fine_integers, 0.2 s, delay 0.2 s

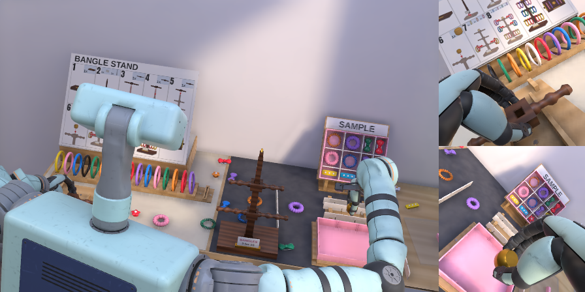R 651 -352 936, 0 0 -100, 96 28 0, 21, tips 13 23 104, 18 56 105, 4 56 105. L 473 414 777, 35 -30 -89, -92 -28 -26, 26, tips 13 -19 104, 17 -58 105, 3 -59 105. Base. Camera -542 -430 1801, 79 31 -53, 41 -91 9
65075,-35159,93551,18808,25144,11,2084,1292,2282,10445,1778,5602,10517,354,5650,10454,47302,41412,77731,23865,-18715,7313,2647,1260,-1936,10444,1689,-5813,10528,343,-5873,10490,0,0,0

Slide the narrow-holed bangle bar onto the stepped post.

65052,-35218,93551,18811,25149,27,631,1453,3872,9949,1700,4550,10210,381,5143,10301,48745,36616,84028,23792,-18534,6995,1152,1458,-4183,9747,1667,-4319,10056,318,-5103,10213,-12,-20,-2
